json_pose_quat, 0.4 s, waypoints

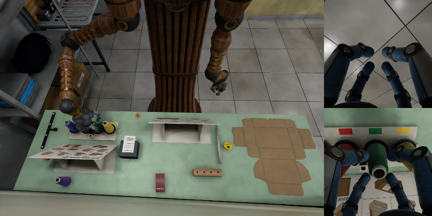R 419 -561 899, -5 7 -100, 70 71 1, 57, tips 0 -38 179, 38 0 178, 0 38 178, -38 0 178. L -178 441 426, 0 0 -100, 0 -100 0, 30, tips 0 24 178, 25 0 179, 0 -25 179, -25 0 179. Base. Camera 840 -4 1975, -46 -7 -89, -6 100 -5
{"right": {"position": [0.419, -0.561, 0.899], "rotation": [0.037, -0.380, -0.924, -0.023], "gripper": 0.057, "thumb": [0.000, -0.038, 0.179], "index": [0.038, 0.000, 0.178], "middle": [0.000, 0.038, 0.178], "ring": [-0.038, 0.000, 0.178]}, "left": {"position": [-0.178, 0.441, 0.426], "rotation": [0.000, 1.000, 0.000, -0.001], "gripper": 0.030, "thumb": [0.000, 0.024, 0.178], "index": [0.025, 0.000, 0.179], "middle": [0.000, -0.025, 0.179], "ring": [-0.025, 0.000, 0.179]}, "base": [0.000, 0.000, 0.000]}

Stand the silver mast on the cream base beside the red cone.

{"right": {"position": [0.419, -0.561, 0.918], "gripper": 0.058, "thumb": [0.000, -0.039, 0.179], "index": [0.039, 0.000, 0.178], "middle": [0.000, 0.039, 0.178], "ring": [-0.038, 0.000, 0.179]}, "left": {"position": [-0.178, 0.441, 0.425], "thumb": [0.000, 0.025, 0.178]}}
